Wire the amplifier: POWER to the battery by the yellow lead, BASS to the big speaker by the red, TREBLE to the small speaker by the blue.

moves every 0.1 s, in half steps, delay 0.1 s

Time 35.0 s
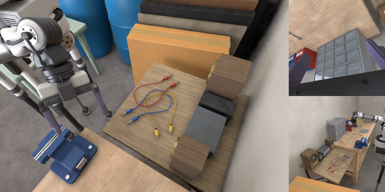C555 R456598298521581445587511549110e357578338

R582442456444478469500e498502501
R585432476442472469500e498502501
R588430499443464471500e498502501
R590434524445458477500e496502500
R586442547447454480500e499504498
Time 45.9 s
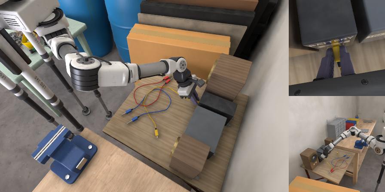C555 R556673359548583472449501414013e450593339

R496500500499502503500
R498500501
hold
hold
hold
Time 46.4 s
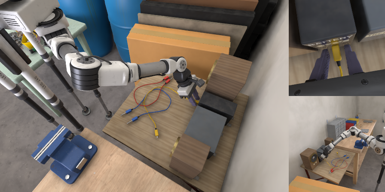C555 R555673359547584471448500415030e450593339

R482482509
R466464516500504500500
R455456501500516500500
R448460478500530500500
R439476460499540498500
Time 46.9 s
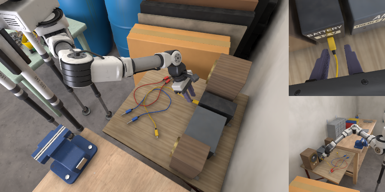C555 R548665360544584468441500419030e446587338

R431492448497542499500
R427500443498542501500
R427500443498542501500e463508478
R426500446498544501500e461524473
R426504446497544499500e461514477
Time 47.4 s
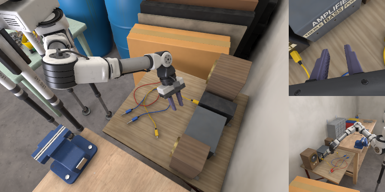C555 R528663345529583452414500448030e437583334

R429506447497542499500e465504484
R429510447498542501500
R435516451498538501500
R444518458498530501500
R459516467500518500500
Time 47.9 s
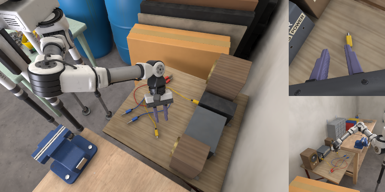C555 R510666331510582443401501484030e427585329

R471514477500508500500
R485508489
hold
hold
hold
hold
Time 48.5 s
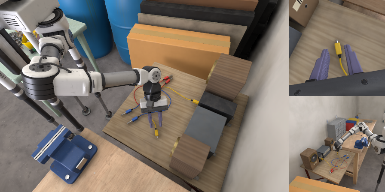C555 R504668327506582443401501490030e423586328

R501518493
R502538484
R504546483
R504544488
R501534493
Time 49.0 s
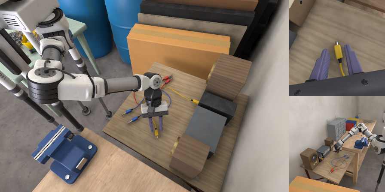C555 R505676324506582443401500490030e424590327

R499526498
R499514498
hold
hold
R501500502500500500470
hold
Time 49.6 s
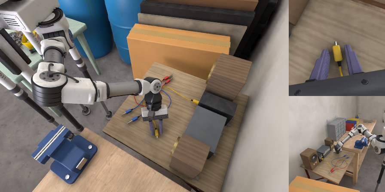C555 R505681323506582442401500490030e425593327

R500500500
hold
hold
hold
hold
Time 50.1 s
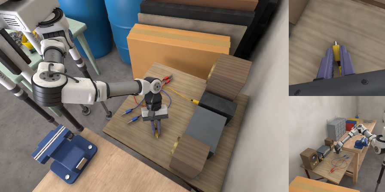C555 R505681323506582442401500490013e425593327

hold
R511482500500490500500
R521466498500478500500
R527464498500460500500
R530470501500442500500
R537478500500434500500
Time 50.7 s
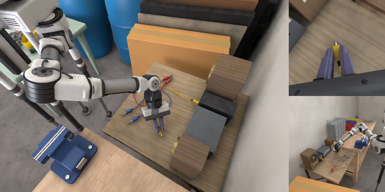C555 R509675323516582444404500473013e422589327

R542486502500434500500
R544496502501434497500
R542502502501436497500
R535506501499456498500
R530504501499476498500
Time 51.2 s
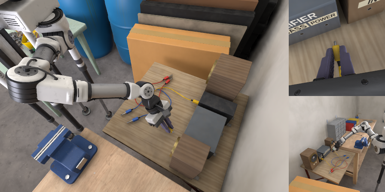C555 R521672323547581465441500419013e413586326

R518504501
hold
R500500500
hold
hold
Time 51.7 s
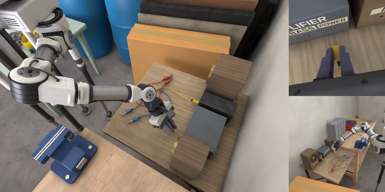C555 R524673324550581468446500416013e414587326

hold
hold
R510498487500498500500
R520496475
R523498476501498502500
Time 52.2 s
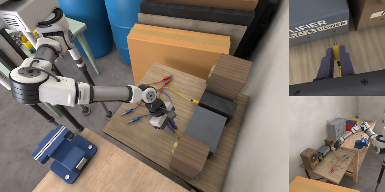C555 R525673323550581468447500416013e415587326

R517500484
R517500489
R518500491
R520500485499500498500
R524500484
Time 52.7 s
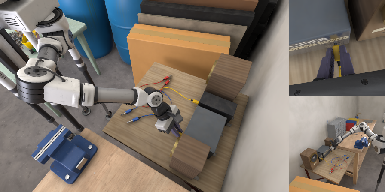C555 R530672319549582470447500415013e418588326

hold
R515500490
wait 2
R506500493
R497500499
R496500501
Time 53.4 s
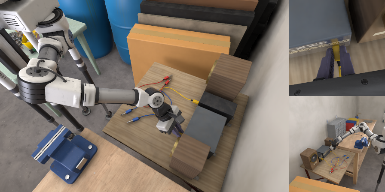C555 R531672318549582470448500415013e419588326

hold
hold
R496500500500500500517
hold
hold
R498500501
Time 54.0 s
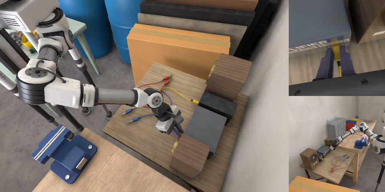C555 R530673318550581469448500415021e418588326

hold
hold
hold
R483482511500500500509
R469464523500496500500e466472501
R473454541500484500500e459476499
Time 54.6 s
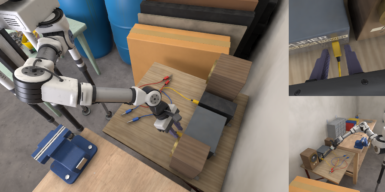C555 R528670320550581469448500415031e417587326

R487460559501472502500e465502495
R497476572501466502500e476508495
R498492581502462499500
R498500585502462499500
R498500587500462500500
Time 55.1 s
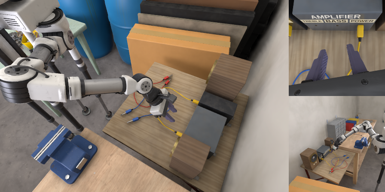C555 R525663338556581485474500403039e409585325

R497500588500462500500
R497500588500462500500
R497500588503462501500
R496502586503462501500
R495502584500462500500
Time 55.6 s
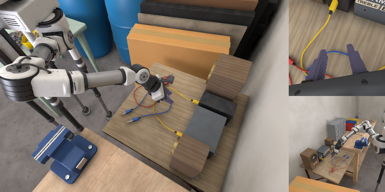C555 R524663362558582506510500400039e410584326

R496504586500462500500
R496508586500462500500
R495512584500462500500
R495516579500466500500
R499518572501472502500
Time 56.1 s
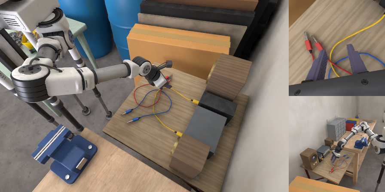C555 R522665385552582525544499410039e417586326

R499514556503482501500
R498510538
R499506520500498500500
hold
hold
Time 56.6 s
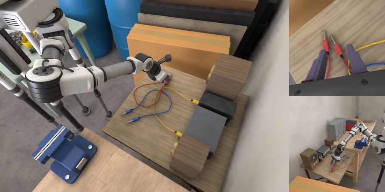C555 R522668396548582531554500416039e424589327

hold
R503518501497498503497
R504538505496494506500
R505548507496494506500
R504544505495496504500
R501534504
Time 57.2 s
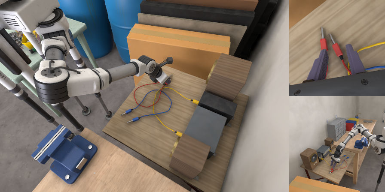C555 R523675397545584531557500418036e429592328

R501524502
R500514500501500502500
hold
R502504499500500500464
hold
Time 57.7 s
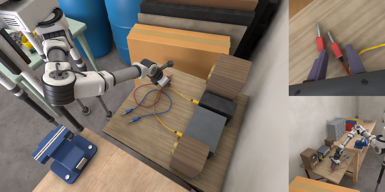C555 R523680398543585531558500418036e431595329

hold
hold
hold
hold
hold
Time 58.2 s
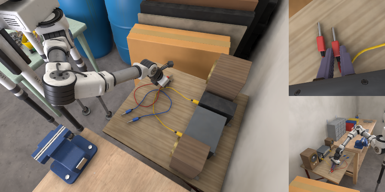C555 R523681398543585531558500418013e431595329

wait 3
R501480491500502500500
R501458482500506500500
R500444468500520500500
R501444454501536497500
R500458442501542497500
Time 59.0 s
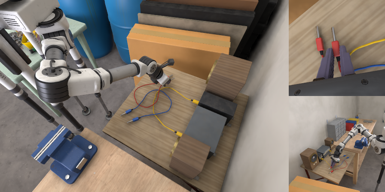C555 R523673394545585527551500414013e428590328

R498474432501544497500
R495488424501544497500
R495496422499544498500
R495500422499546498500
R493500423499546496500
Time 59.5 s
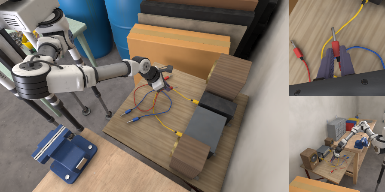C555 R523666375555583507513500401013e418584327

R493500423499544496500
R495502422499544498500
R499508423499546498500
R506514424497544497500
R514522434497538497500
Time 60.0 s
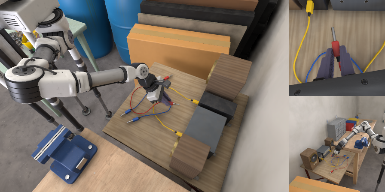C555 R521667353555582483470500405013e413586326

R519526445499532498500
R518522460500520500500
R516516474
R508508488
hold
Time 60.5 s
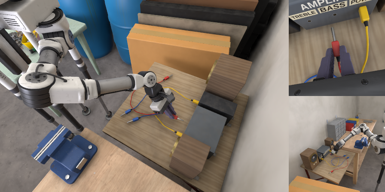C555 R526673340550581470448500415013e418592325

R500500500
hold
R501500497
R509500485
R516498474
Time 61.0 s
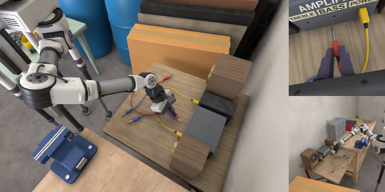C555 R526673339550581470448500414013e418592325

R518500475
R517500482499500498500
R519500488
R520500490
R519500488
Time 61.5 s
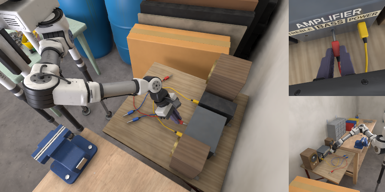C555 R531673334551581470448500414013e420593325

R519500488
R524500484
R524500484
R530500479
R532500478
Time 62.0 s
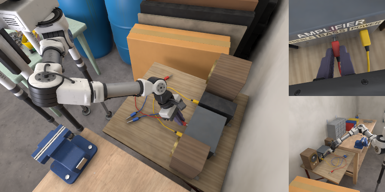C555 R535673332549582470448500414013e423594326

R522500485
hold
hold
R506500493
R497500499
hold
